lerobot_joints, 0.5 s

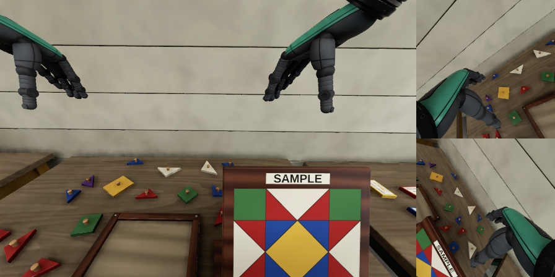R joints 128 54 -65 102 99 -98 28, 466 -179 400, 0 -1 -100, 91 42 0, 96, tips 15 -12 123, 21 106 124, 4 106 125, -13 107 122, -28 104 102. L joints 109 54 -41 94 73 -113 29, 514 306 395, 0 0 -100, -100 0 0, 96, tips 15 12 123, 21 -106 124, 4 -106 125, -13 -107 122, -28 -104 102. Torso joints 174. Base. Head -2 13. Camera 194 -2 448, 90 -4 -43, -4 -100 1
{"right_j1.pos": 127.8, "right_j2.pos": 54.4, "right_j3.pos": -65.0, "right_j4.pos": 102.4, "right_j5.pos": 98.5, "right_j6.pos": -97.6, "right_j7.pos": 28.2, "right_grip.pos": 100, "right_thumb_x.pos": 15.0, "right_thumb_y.pos": -12.1, "right_thumb_z.pos": 123.0, "right_index_x.pos": 21.1, "right_index_y.pos": 105.7, "right_index_z.pos": 124.2, "right_middle_x.pos": 4.0, "right_middle_y.pos": 106.4, "right_middle_z.pos": 125.3, "right_ring_x.pos": -12.5, "right_ring_y.pos": 106.8, "right_ring_z.pos": 121.6, "right_little_x.pos": -28.1, "right_little_y.pos": 104.4, "right_little_z.pos": 102.2, "left_j1.pos": 108.5, "left_j2.pos": 53.7, "left_j3.pos": -41.4, "left_j4.pos": 94.2, "left_j5.pos": 72.6, "left_j6.pos": -113.0, "left_j7.pos": 29.4, "left_grip.pos": 100, "left_thumb_x.pos": 15.1, "left_thumb_y.pos": 12.0, "left_thumb_z.pos": 123.1, "left_index_x.pos": 21.1, "left_index_y.pos": -105.7, "left_index_z.pos": 124.2, "left_middle_x.pos": 4.0, "left_middle_y.pos": -106.2, "left_middle_z.pos": 125.3, "left_ring_x.pos": -12.5, "left_ring_y.pos": -106.9, "left_ring_z.pos": 121.5, "left_little_x.pos": -28.1, "left_little_y.pos": -104.4, "left_little_z.pos": 102.2, "t1.pos": 174.1, "forward.pos": 0.0, "left.pos": 0.0, "turn_left.pos": 0.0, "pan.pos": -2.1, "tilt.pos": 13.3}

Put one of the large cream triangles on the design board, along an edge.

{"right_j1.pos": 127.8, "right_j2.pos": 54.6, "right_j3.pos": -64.9, "right_j4.pos": 102.7, "right_j5.pos": 98.7, "right_j6.pos": -97.7, "right_j7.pos": 28.3, "right_grip.pos": 100, "right_thumb_x.pos": 14.9, "right_thumb_y.pos": -12.0, "right_thumb_z.pos": 123.1, "right_index_x.pos": 21.1, "right_index_y.pos": 105.6, "right_index_z.pos": 124.3, "right_middle_x.pos": 3.9, "right_middle_y.pos": 106.3, "right_middle_z.pos": 125.3, "right_ring_x.pos": -12.6, "right_ring_y.pos": 106.7, "right_ring_z.pos": 121.6, "right_little_x.pos": -28.2, "right_little_y.pos": 104.3, "right_little_z.pos": 102.2, "left_j1.pos": 108.5, "left_j2.pos": 53.8, "left_j3.pos": -41.3, "left_j4.pos": 94.5, "left_j5.pos": 72.7, "left_j6.pos": -113.1, "left_j7.pos": 29.6, "left_grip.pos": 100, "left_thumb_x.pos": 15.1, "left_thumb_y.pos": 12.0, "left_thumb_z.pos": 123.1, "left_index_x.pos": 21.1, "left_index_y.pos": -105.7, "left_index_z.pos": 124.2, "left_middle_x.pos": 4.0, "left_middle_y.pos": -106.2, "left_middle_z.pos": 125.3, "left_ring_x.pos": -12.5, "left_ring_y.pos": -106.9, "left_ring_z.pos": 121.5, "left_little_x.pos": -28.1, "left_little_y.pos": -104.4, "left_little_z.pos": 102.2, "t1.pos": 174.2, "forward.pos": 22.7, "left.pos": 8.2, "turn_left.pos": -2.3, "pan.pos": -2.1, "tilt.pos": 13.3}
